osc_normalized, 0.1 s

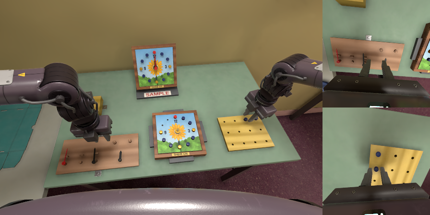R 485 -394 42, -1 0 -100, -95 -31 0, 24. L 353 215 111, 0 0 -100, 10 -99 0, 32. Base. Head 0 56. Camera 127 -1 651, 56 0 -83, 0 -100 0

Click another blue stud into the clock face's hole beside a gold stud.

[0.000, 0.001, -0.025, 0.000, 0.000, 0.000, 0.56, 0.000, 0.000, 0.000, 0.000, 0.000, 0.000, 0.42, 0.000, 0.000, 0.000, 0.000, 0.000]
